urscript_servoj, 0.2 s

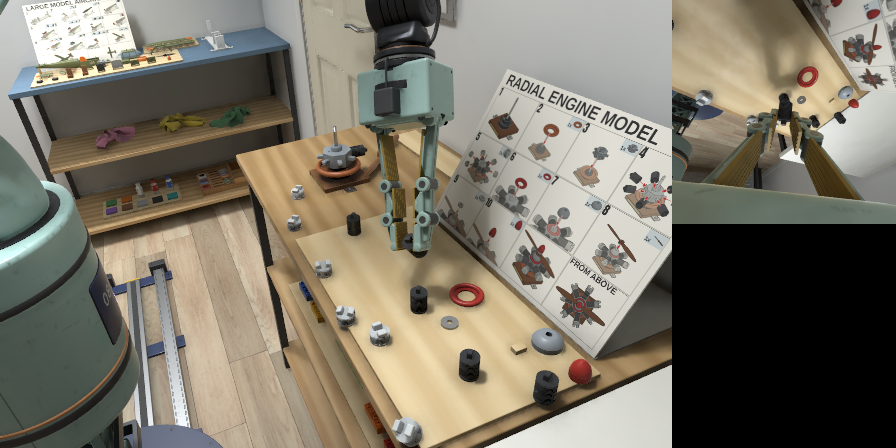R joints 3 41 123 -47 39 8, 592 -186 923, -21 -45 -87, 56 -78 27, 25. Torso joints 166. Camera 292 -753 1353, 26 80 -53, 93 -36 -9
servoj([0.0536, 0.7144, 2.1418, -0.8225, 0.6780, 0.1379])
rq_move(219)
set_torso([0.166])

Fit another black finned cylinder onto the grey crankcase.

servoj([0.0213, 0.6534, 2.2525, -0.9588, 0.4686, 0.1575])
rq_move(220)
